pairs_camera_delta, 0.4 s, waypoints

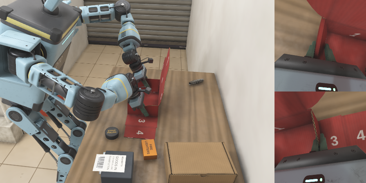R 46 111 1199, 47 75 45, -13 57 -81, 3. L 67 -31 1370, 50 75 44, -12 57 -82, 30. Base. Camera 799, 1 -82 -58

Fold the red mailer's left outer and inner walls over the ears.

R: position x=+1 y=+13 z=+10 rotation rx=+0.1 ry=-0.7 rz=+0.9 grip=-2 | L: position x=+4 y=-1 z=+8 rotation rx=+0.5 ry=+0.0 rz=+0.1 grip=-10 | base forward=+0 left=+0 turn_left=+0.0
